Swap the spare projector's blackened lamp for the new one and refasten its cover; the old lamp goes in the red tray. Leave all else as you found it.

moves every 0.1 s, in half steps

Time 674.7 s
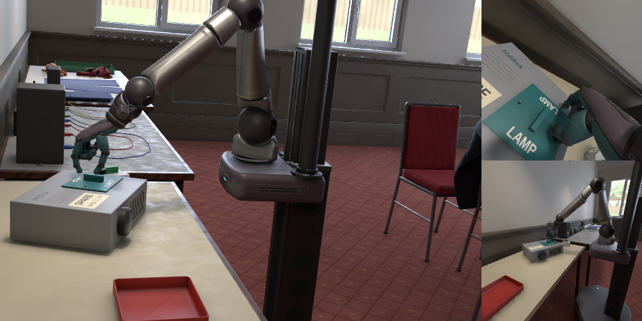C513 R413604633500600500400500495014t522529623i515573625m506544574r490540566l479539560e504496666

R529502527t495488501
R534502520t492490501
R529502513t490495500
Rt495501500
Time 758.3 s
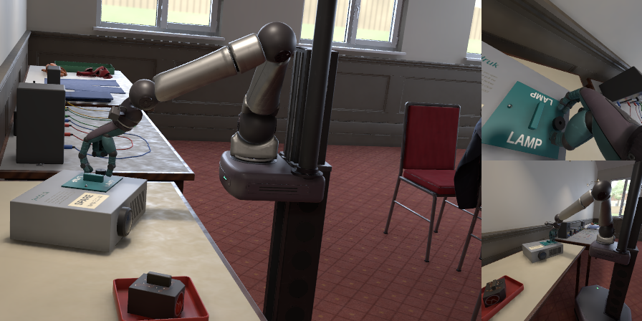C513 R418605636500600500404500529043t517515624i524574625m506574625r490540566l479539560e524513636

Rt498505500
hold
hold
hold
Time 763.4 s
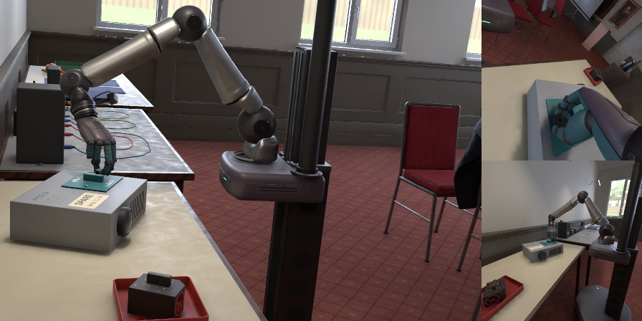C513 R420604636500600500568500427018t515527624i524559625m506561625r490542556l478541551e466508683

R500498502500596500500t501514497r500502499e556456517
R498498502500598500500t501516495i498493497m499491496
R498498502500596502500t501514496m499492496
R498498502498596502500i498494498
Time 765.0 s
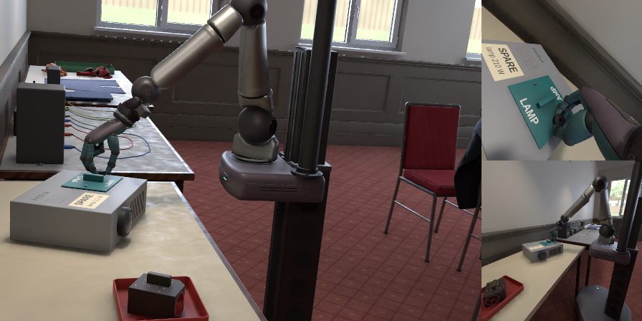C513 R419605636501600499405501467018t515528624i524560625m507561625r490543556l478542551e505494671

R503498506502568502500e582544376
R503500506502576502500
R501498506504586501500
R503498506504592499500
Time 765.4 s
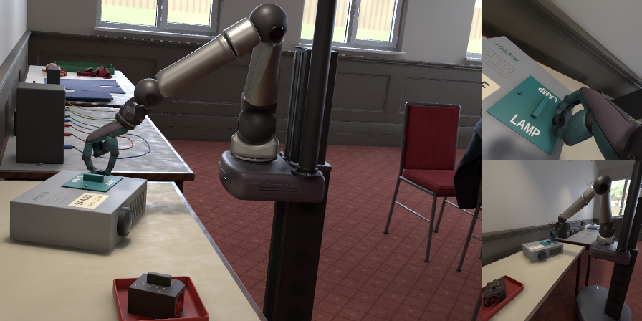C513 R419605636500600499401501511018t515527624i524559625m507561625r490543556l478542551e518503649

R503498506502596500500
R503498508502596500500
R505498507502598500500t504519494i498492497m499487494
R505498507504598499500
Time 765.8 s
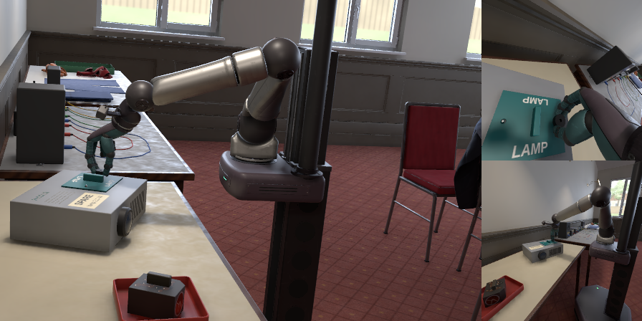C513 R419605636499600499421500561017t512527624i524558625m507562625r490543556l478542551e527522628

R507498507504598497500
R507498507502600498500
R507498507502600498500t508519495
R502498502500496500500
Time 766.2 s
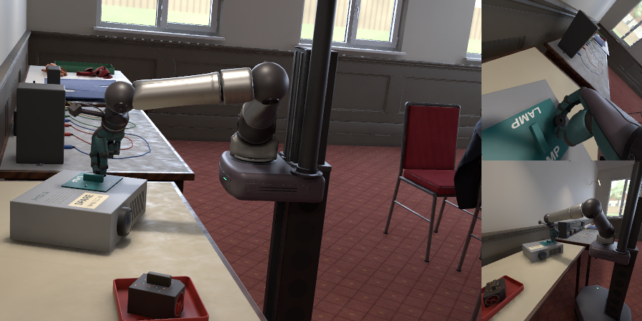C513 R418605636499600499464500593017t509528624i524558625m507562625r490543556l478542551e521537619

R502498502500464500500t512519495m498485493
hold
hold
hold
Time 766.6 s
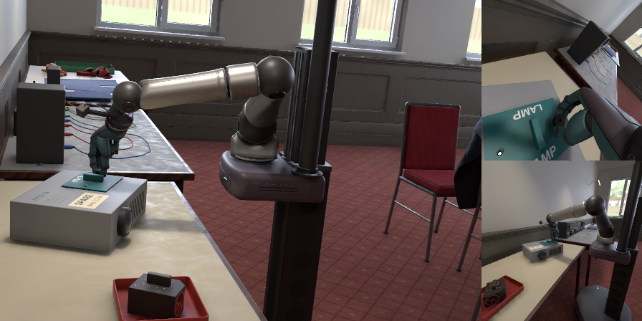C513 R419605636499600499445500583017t513527624i524559625m506561625r490543556l478542551e524533621

R500498500502500498500t508518495m500488495
R500494500504502497500t504508498i499497499m500495498
R500478500t500499500i500501500m500501500
R502454502t500497500i500503500m500502500
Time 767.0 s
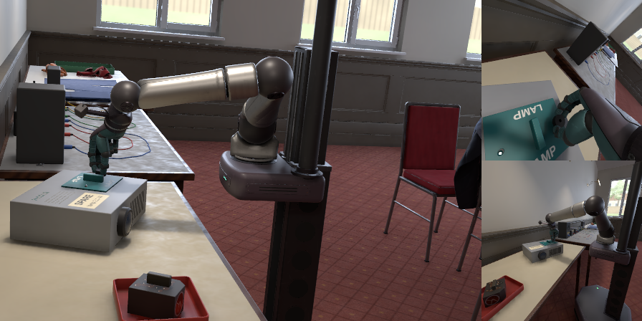C513 R418603636500600500445500584021t513526624i524560625m506564626r490543556l478542551e523534621

R507416507500500498500t500495500i500504500m500503499
R516390511t500498500i500505500r500499502l500499501
R532378521t501488500i500516500m500514500r500498504l500498504e534452535
R543382527t502479500i500526500m500524500r500496505l501497504e545456537
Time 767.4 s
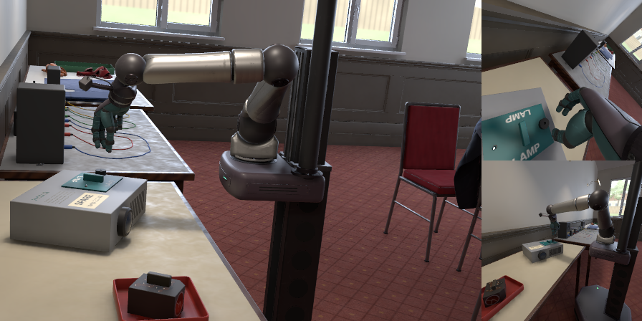C513 R421586638500600500445500584040t513518625i524572625m506573625r490542559l478540553e526527625

R544404529t502483500r500499506l501499505e544464533
R535432524r500500504e533472529
R521460517i500503500r500501503l500500503e521484517
Rr500500502e510492508
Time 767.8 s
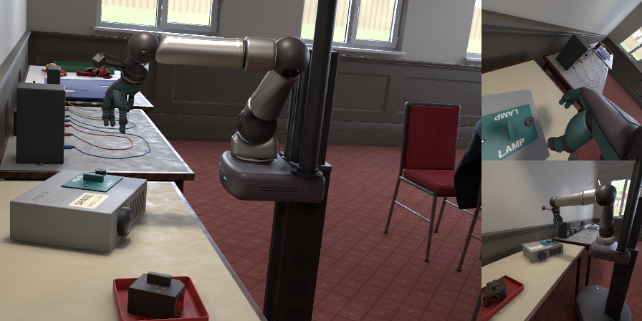C513 R427575641500600500445500584070t515504624i524589625m506589625r490541564l478539558e532521630

Rm501500500r500500502l500500502
hold
hold
Rr500499501
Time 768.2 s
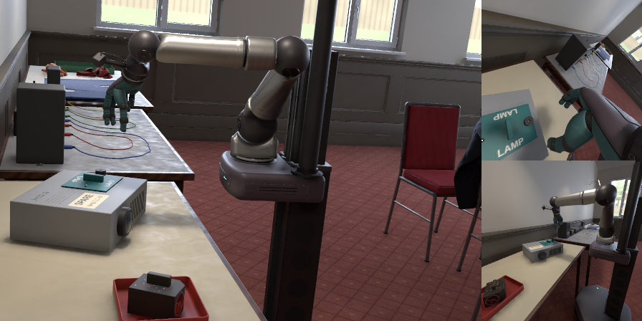C513 R427574641501600500445500584070t515504624i524589625m507589625r490541565l478539559e532521630

hold
hold
hold
hold
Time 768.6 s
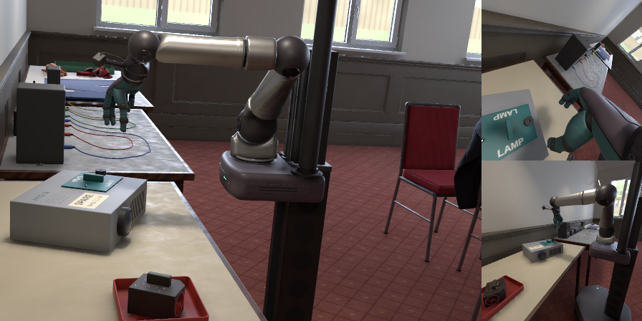C513 R427574641501600500445500584070t515504624i524589625m507589625r490540566l478540559e532521630

done
